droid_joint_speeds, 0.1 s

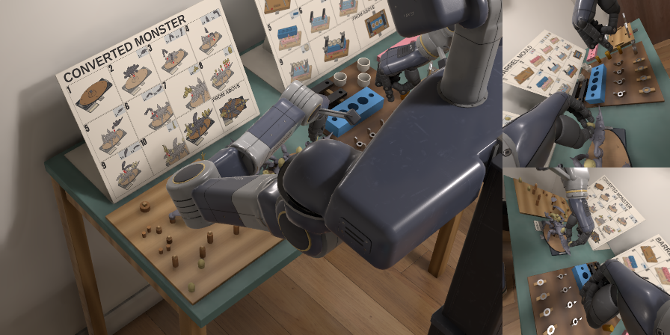R joints 100 54 -87 103 80 -72 -43, 389 -351 128, 0 0 -100, 76 65 0, 0, tips 21 44 80, 18 47 124, 6 43 74, -10 40 66, -22 39 59. L joints 0 57 -85 76 41 -48 24, 451 -179 78, 4 -5 -100, -53 85 -7, 2, tips 15 -38 123, 24 -56 126, 6 -54 125, -11 -43 57, -22 -42 51. Torso joints 649. Base. Camera -402 787 1345, 50 -46 -73, -66 -75 1

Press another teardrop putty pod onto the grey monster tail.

[0.00, 0.00, 0.00, 0.00, 0.00, 0.00, 0.00, 1.00, 0.000, 0.000, 0.000, 0.000, 0.000, 0.000, 0.000, 0.000, 0.000, 0.000, 0.000, 0.000, 0.000, 0.000, 0.000, 0.00, 0.00, 0.00, 0.00, 0.00, 0.00, 0.00, 1.00, -0.006, 0.055, 0.016, 0.007, -0.046, 0.018, 0.003, -0.029, 0.019, 0.000, 0.000, 0.000, 0.000, 0.000, 0.000, 0.000, 0.000, 0.000, 0.00]
